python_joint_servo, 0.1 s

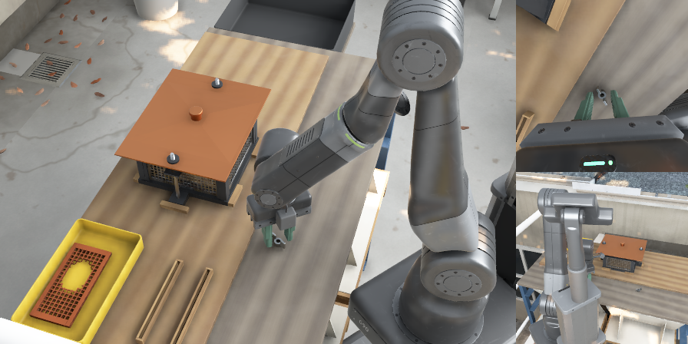R joints 46 24 117 0 38 57, 231 -274 874, 0 0 -100, -97 23 0, 32. Torso joints 418. Camera 689 357 1894, -37 -57 -73, -83 55 -1
arm.servo_j([0.808, 0.422, 2.050, -0.004, 0.667, 0.995])
arm.gripper.move(0.032)
torso.move(0.418)

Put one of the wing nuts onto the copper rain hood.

arm.servo_j([0.807, 0.441, 2.058, -0.004, 0.639, 0.994])
